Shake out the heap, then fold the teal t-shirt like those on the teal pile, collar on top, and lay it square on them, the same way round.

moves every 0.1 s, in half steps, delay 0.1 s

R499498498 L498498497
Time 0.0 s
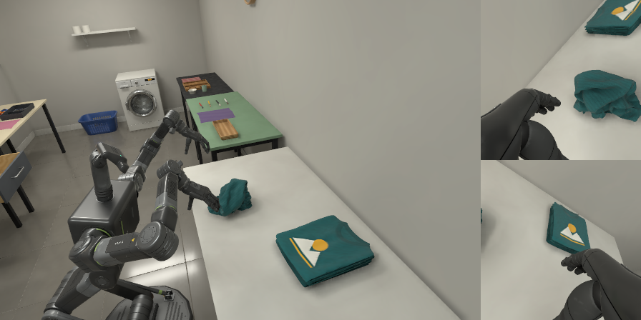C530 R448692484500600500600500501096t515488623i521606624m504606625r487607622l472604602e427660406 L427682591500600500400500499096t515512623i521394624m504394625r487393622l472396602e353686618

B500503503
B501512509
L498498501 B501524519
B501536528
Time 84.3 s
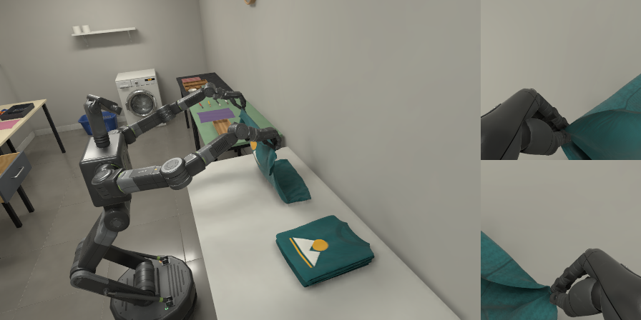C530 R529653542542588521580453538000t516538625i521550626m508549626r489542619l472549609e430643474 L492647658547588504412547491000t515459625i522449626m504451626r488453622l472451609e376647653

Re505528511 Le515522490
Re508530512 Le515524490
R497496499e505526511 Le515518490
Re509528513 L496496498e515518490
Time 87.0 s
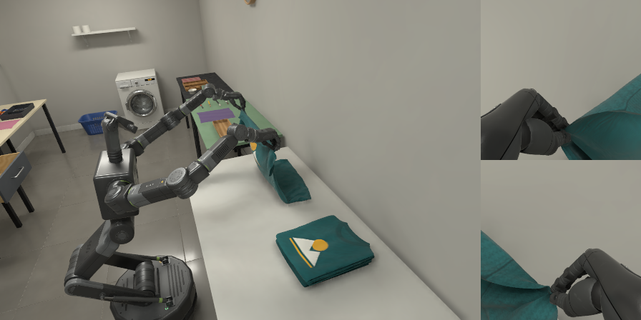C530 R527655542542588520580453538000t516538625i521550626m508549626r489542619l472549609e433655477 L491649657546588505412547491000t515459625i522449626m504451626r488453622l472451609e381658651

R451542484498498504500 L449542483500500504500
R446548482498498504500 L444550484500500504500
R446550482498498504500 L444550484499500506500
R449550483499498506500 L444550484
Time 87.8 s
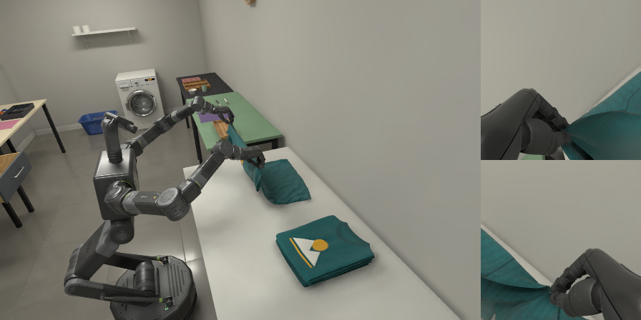C530 R508675535537591519581458541000t516538625i521550626m508549626r489542619l472549609e427663455 L471669651542591504410542491000t515459625i522449626m504451626r488453622l472451609e363670669

R450552485497500507500 L448552481499500506500
R450552485499500506500 L449552483499500506500
R451552484499498506500 L449552483499500506500
R451550484498498504500 L450552485500502507500
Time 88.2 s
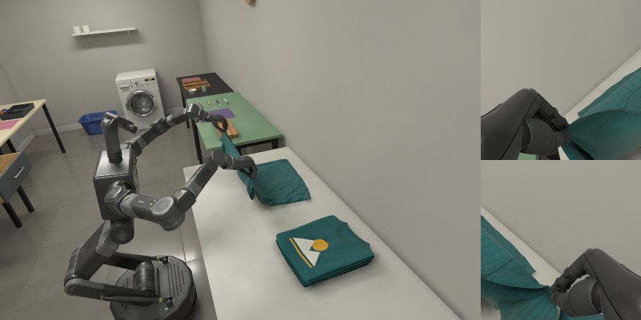C530 R498685532534592518582462542000t516538625i521550626m508549626r489542619l472549609e424667447 L461680648539592504408539491000t515459625i522449626m504451626r488453622l472451609e355676674

R453552485496498505500 L450552485500502507500
R453552485497500507500 L450556485500500507500
R454554484495500508500 L451556484500500507500e463512512
R453554485495500508500e482514476 L451556484500500507500e462510510
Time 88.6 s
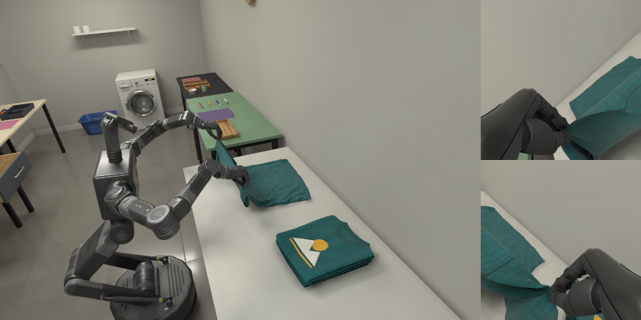C530 R489696529531594516583465543000t516538625i521550626m508549626r489542619l472549609e420672441 L451691645535594504407535491000t515459625i522449626m504451626r488453622l472451609e347680677

R454554484497500507500e482510479 L453556485498500508500
R454552484497500507500 L453556485498500508500
R454556484497500507500 L453558485500500507500
R455554486497500507500 L451558484500500507500
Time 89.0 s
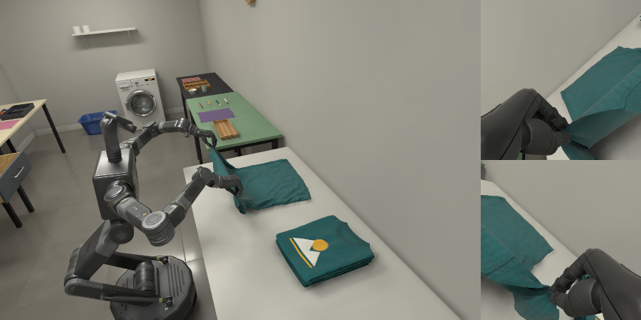C530 R480708526526595514585470544000t516538625i522550626m508549626r489542619l472549609e416674436 L441703642530595503405530491000t515459625i522449626m504451626r488453622l472451609e339682679

R456552488497500507500 L453556485500500507500
R458552487496500505500 L453556485498500508500
R459552488496500505500 L455556486
R461550487497500507500 L455558486500502507500
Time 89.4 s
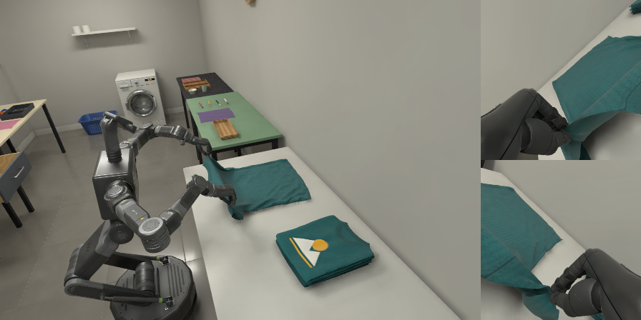C530 R471719524523597512586474545000t516538625i522550626m508549626r489542619l472549609e413678432 L432715639525597503404525490000t515459625i522449626m504451626r488453622l472451609e332685680

R461548487497500507500 L455556486500502507500
R469540489497500507500 L464546488500500507500
R477530494 L473532491
R488516496 L485518495499500503500
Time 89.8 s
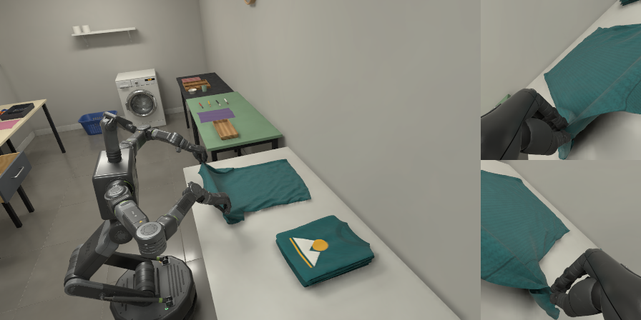C530 R465728521519598510587479545000t516538625i522551626m508549626r489542619l472549609e410681430 L424726636521598502403521491000t515459625i522449626m504451626r488453622l472451609e327687680

hold
hold
hold
hold
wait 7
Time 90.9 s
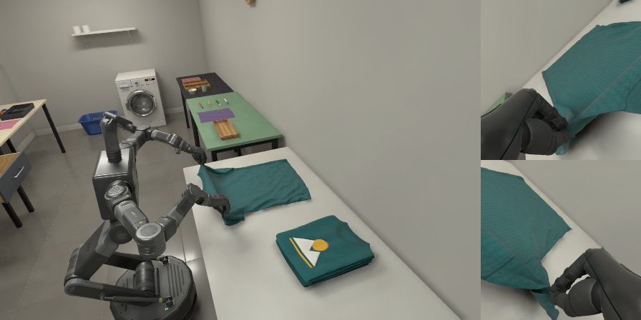C530 R464730521518598510587479545000t516538625i522551626m508549626r489542619l472549609e410682429 L423727636521598502403521491000t515459625i522449626m504451626r488453622l472451609e326688680

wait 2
B499500500
B490500499
B475500498
B462500498
B458500498
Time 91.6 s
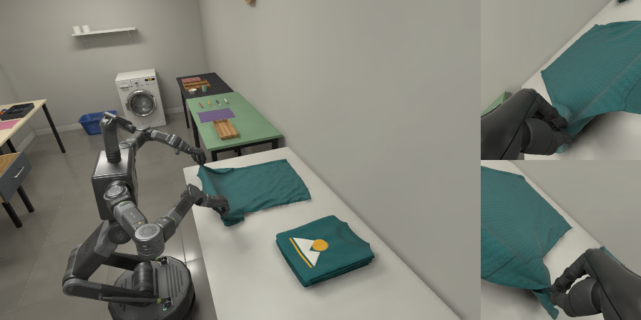C530 R461731520518598510587480545000t516538625i522551626m508549626r489542619l472549609e405682428 L420728635520598502402520491000t515459625i522449626m504451626r488453622l472451609e322688679

B465501498
R504502502498500501500 B480501499
hold
hold
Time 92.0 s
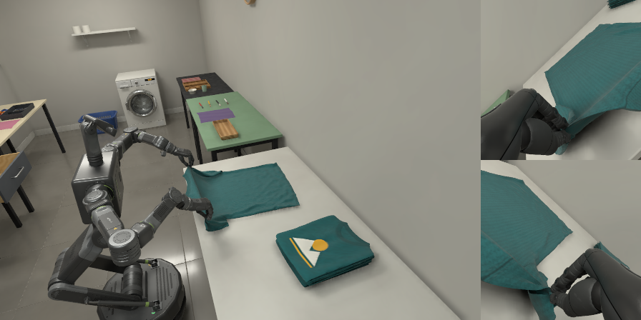C530 R443728514519598510587478544000t516538625i522551626m508549626r489542619l472549609e391682423 L403726629522598502403522492000t515459625i522449626m504451626r488453622l472451609e309688675

hold
hold
hold
hold
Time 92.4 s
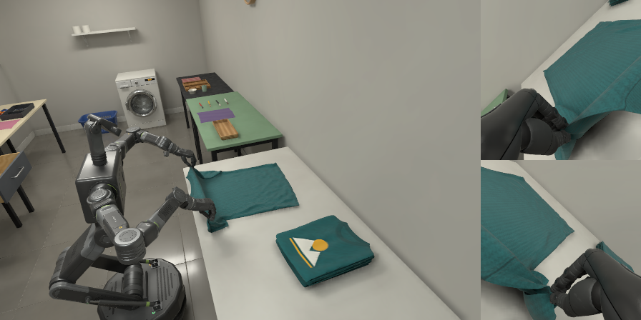C530 R447730515518598509587480545000t516538625i522551626m508549626r489542619l472549609e392682424 L407728630520598502402520492000t515459625i522449626m504451626r488453622l472451609e309688675

hold
hold
hold
hold
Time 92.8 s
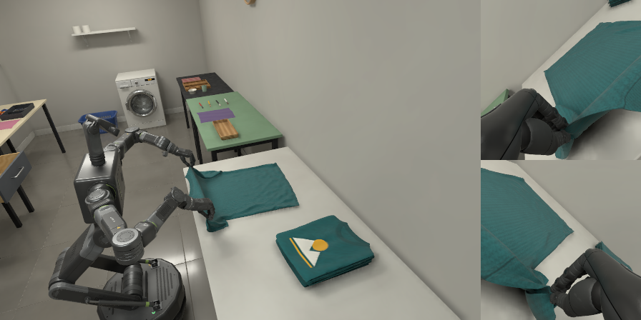C530 R446730515518598509587480545000t516538625i522551626m508549626r489542619l472549609e391682424 L406727630521598502403521491000t515459625i522449626m504451626r488453622l472451609e309688675

hold
hold
R497504499 L497506499
R498514501 L494516499
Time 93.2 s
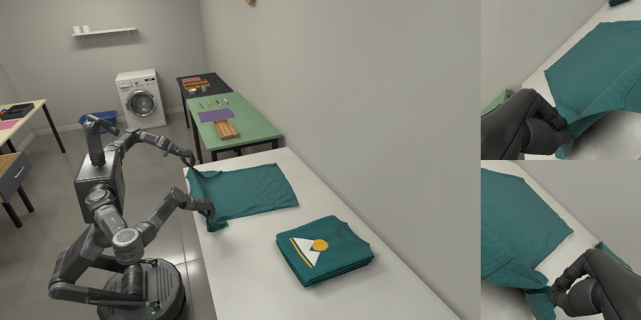C530 R446730515518598509587480545000t516538625i522551626m508549626r489542619l472549609e392682424 L406727630521598502403521492000t515459625i522449626m504451626r488453622l472451609e309688675

R498526501 L492530498
R500532500 L490536499
R499538498 L489542498
R498538501 L489542498
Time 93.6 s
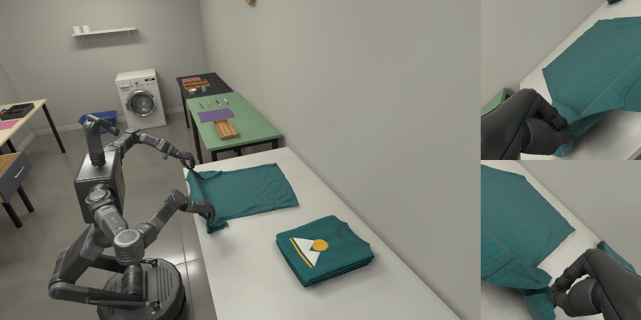C530 R446734515518598509587480545000t516538625i522551626m508549626r489542619l472549609e392683424 L405733630521598502403521492000t515459625i522449626m504451626r488453622l472451609e308689675

R498538501500498500500 L490542499500498500500
R498536501 L490542499
R498536501 L490542499
R498536501 L489542498
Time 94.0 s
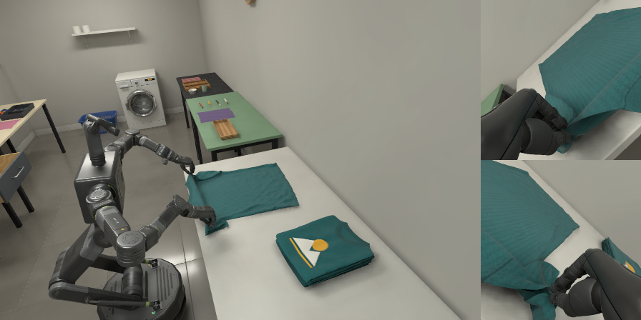C530 R446742515518598509587480545000t516538625i522551626m508549626r489542619l472549609e392686425 L403741629521598502403521491000t515459625i522449626m504451626r488453622l472451609e307692675

R500530500 L490532499
R499522498 L493524500
R497510499 L496512500
hold
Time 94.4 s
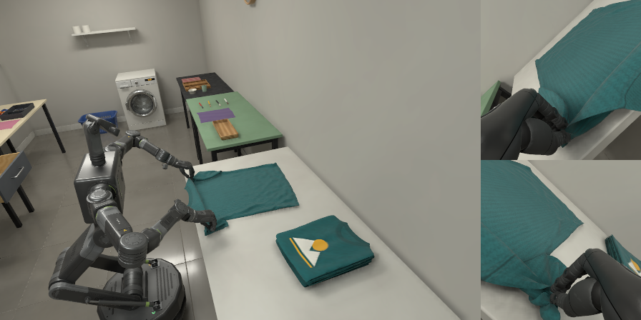C530 R446748516518598509587480545000t516538625i522551626m508549626r489542619l472549609e393689426 L401748629521598502403521491000t515459625i522449626m504451626r488453622l472451609e306694675

hold
hold
R500500500
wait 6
R497498499 L496500498
R494500499 L492502495
R489502498 L485504495
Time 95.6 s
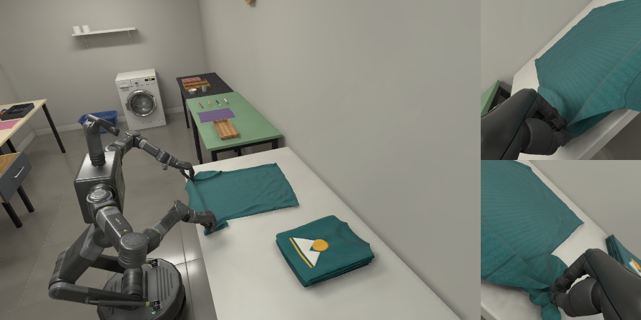C530 R445749516518598509587480545000t516538625i522551626m508549626r489542619l472549609e393689426 L401749629521598502403521491000t515459625i522449626m504451626r488453622l472451609e305694675

R485504495 L482504495
R483504496 L480506494
R485504495 L481506493
R486504497 L485504495
